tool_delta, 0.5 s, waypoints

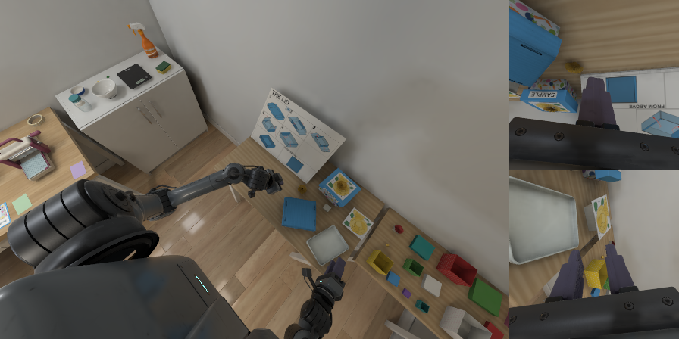R 316 736 -69, 64 42 64, 30 -91 29, 32. L 115 734 254, 51 83 22, -36 -2 93, 0. Base. Camera 856, 0 92 40, 100 0 0

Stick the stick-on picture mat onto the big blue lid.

R500513655501501499500 L500500500 B500500500
